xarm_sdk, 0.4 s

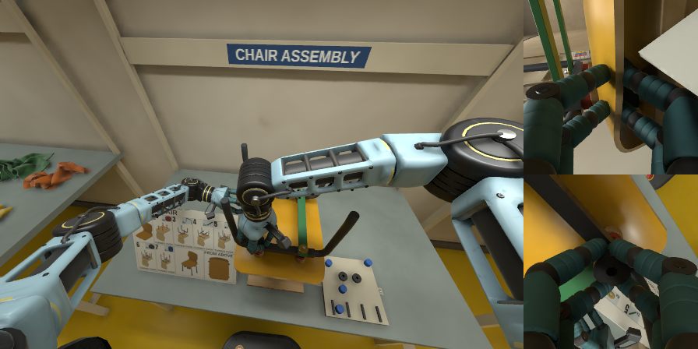R 347 34 1057, 0 -1 -100, -74 68 0, 1, tips 19 -10 131, 19 7 129, -19 12 131, -19 -5 129. L 512 88 979, -11 -98 -17, 10 16 -98, 1, tips 19 10 130, 19 -7 130, -19 -7 131, -19 11 130. Base. Camera 138 8 1502, 71 6 -70, 8 -100 0
right.set_servo_cartesian([346.6, 34.4, 1056.6, -179.9, -0.4, -132.6])
right.set_gripper_position(6)
right.move_thumb(18.7, -10.3, 131.1)
right.move_index(18.6, 6.7, 129.4)
right.move_middle(-18.6, 12.3, 131.1)
right.move_ring(-18.6, -4.6, 129.1)
left.set_servo_cartesian([512.4, 88.4, 978.9, -99.8, 4.7, 172.8])
left.set_gripper_position(6)
left.move_thumb(18.8, 9.9, 129.7)
left.move_index(18.6, -7.1, 130.3)
left.move_middle(-18.6, -6.6, 130.5)
left.move_ring(-18.6, 10.7, 129.9)
base.move(0.0, 0.0, 0.0)

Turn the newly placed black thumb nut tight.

right.set_servo_cartesian([345.8, 34.3, 1059.3, -180.0, -0.4, -133.9])
right.set_gripper_position(45)
right.move_thumb(19.0, -13.8, 131.6)
right.move_index(18.6, 10.1, 129.7)
right.move_middle(-18.6, 15.6, 131.4)
right.move_ring(-18.6, -8.2, 129.4)
left.set_servo_cartesian([511.7, 88.6, 978.9, -100.5, 4.8, 172.8])
left.set_gripper_position(0)
left.move_thumb(19.2, -16.1, 113.7)
left.move_index(17.6, 23.0, 111.3)
left.move_middle(-19.6, 27.4, 106.6)
left.move_ring(-17.6, -30.3, 91.9)
base.move(0.1, -0.1, 0.0)
